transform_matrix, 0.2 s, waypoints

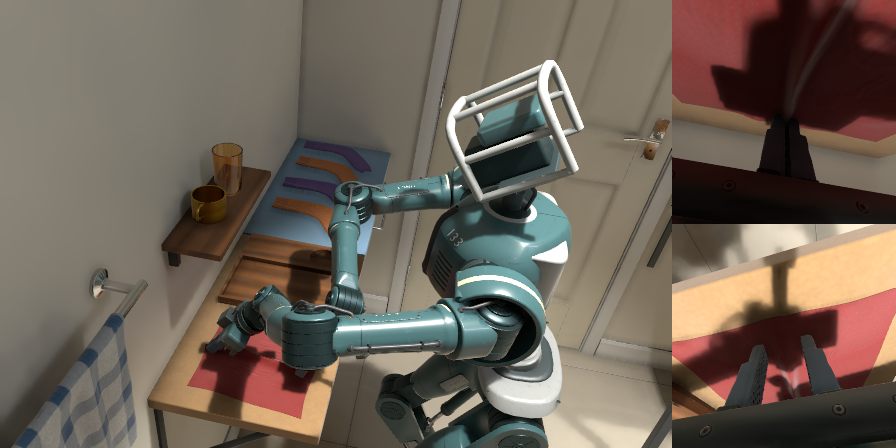R 378 142 28, 35 -1 -94, 2 100 0, 35. L 584 135 17, 63 -1 -78, 2 100 0, 2. Base. Camera 220 977 992, 12 -81 -57, -98 -20 8
right matrix: -0.938 0.022 0.346 0.378 0.021 1.000 -0.006 0.142 -0.346 0.001 -0.938 0.028; gripper: 0.035
left matrix: -0.778 0.016 0.628 0.584 0.010 1.000 -0.013 0.135 -0.628 -0.004 -0.778 0.017; gripper: 0.002
base: 0.000 0.000 0.000

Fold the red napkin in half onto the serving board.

right matrix: -0.939 0.007 0.343 0.382 0.004 1.000 -0.008 0.141 -0.343 -0.006 -0.939 0.017
left matrix: -0.782 0.017 0.623 0.584 0.010 1.000 -0.015 0.135 -0.623 -0.005 -0.782 0.013; gripper: 0.000
